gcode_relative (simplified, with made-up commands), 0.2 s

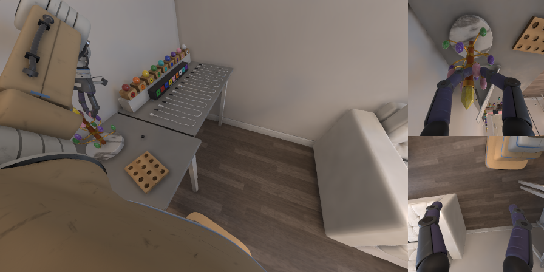R 339 -376 302, 0 0 -100, 0 100 0, 126, tips 0 -74 146, 0 74 147. L 207 678 207, -37 -2 -93, 7 -100 0, 9, tips 0 14 144, 0 -12 146. Base. Head 32 50. Camera 87 40 586, 54 34 -77, 53 -85 0

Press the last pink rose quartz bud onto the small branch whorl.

T1 G91 G1 X0.0 Y-0.5 Z-0.2
T2 G91 G1 X0.8 Y-0.3 Z0.5 A0.0 B0.0 C0.0 S0.0
